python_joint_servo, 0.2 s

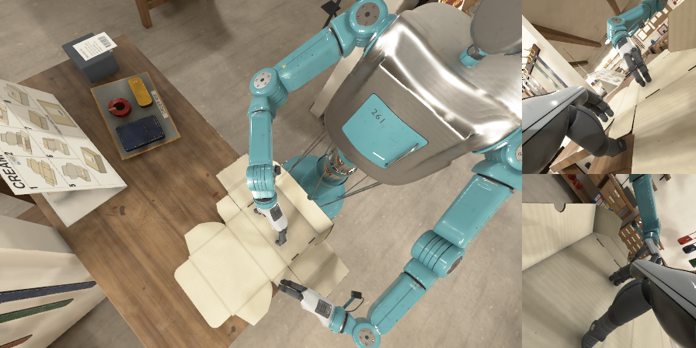R joints 56 20 -60 77 72 -61 -48, 521 -33 16, 16 -1 -99, 7 100 0, 96, tips 15 -12 123, 21 106 124, 4 106 125. L joints 57 17 -36 27 115 -67 -101, 606 145 13, 18 -53 -83, -27 78 -56, 46, tips 15 -16 125, 21 -77 125, 4 -77 125. Torso joints 361. Base. Camera 722 -53 822, -35 -14 -93, -71 69 16
right.servo_j([0.983, 0.351, -1.047, 1.339, 1.251, -1.059, -0.838])
right.gripper.move(0.096)
right.move_thumb(0.015, -0.012, 0.123)
right.move_index(0.021, 0.106, 0.124)
right.move_middle(0.004, 0.106, 0.125)
left.servo_j([0.991, 0.298, -0.624, 0.468, 2.012, -1.177, -1.758])
left.gripper.move(0.046)
left.move_thumb(0.015, -0.016, 0.125)
left.move_index(0.021, -0.077, 0.125)
left.move_middle(0.004, -0.077, 0.125)
torso.move(0.361)
base.move(0.000, 0.000, 0.000)

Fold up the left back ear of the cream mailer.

right.servo_j([0.987, 0.343, -1.065, 1.319, 1.235, -1.078, -0.830])
right.gripper.move(0.088)
right.move_middle(0.006, 0.096, 0.127)
left.servo_j([0.966, 0.339, -0.637, 0.606, 1.991, -1.141, -1.656])
left.move_thumb(0.015, -0.017, 0.125)
left.move_index(0.021, -0.078, 0.125)
